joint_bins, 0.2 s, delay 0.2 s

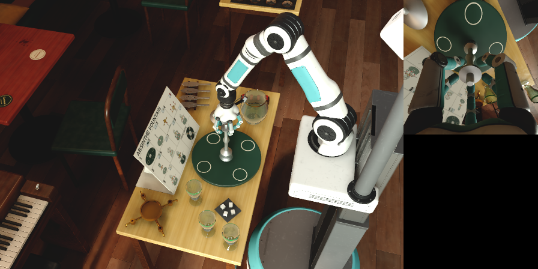R joints 21 33 120 -1 26 -106, 472 -155 235, 0 0 -100, 7 100 0, 51, tips 0 -34 146, 31 -11 146, 19 25 146, -20 28 147, -33 -11 147. Torso joints 853. Base. Camera 204 952 1609, 21 -59 -78, -96 -27 -5

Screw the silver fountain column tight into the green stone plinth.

129 128 128 132 128 44 86 128 127 128 128 128 128 128 129 128 128 128 128 128 128 128 128 128 128 128
